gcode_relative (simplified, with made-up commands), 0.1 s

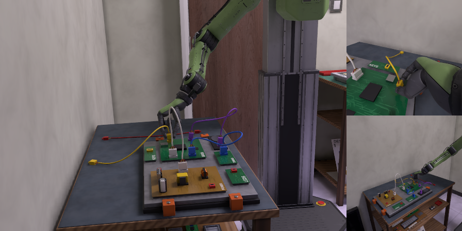R 385 -598 838, 44 -3 -90, -1 -100 3, 6, tips 23 31 124, 22 58 125, 6 45 63, -10 44 56. Base. Camera 1671 -613 1271, -96 3 -27, 4 100 -5

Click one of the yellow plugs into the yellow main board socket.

G91 G1 X-0.4 Y0.7 Z-0.3 A0.1 B0.1 C0.2 S0.0
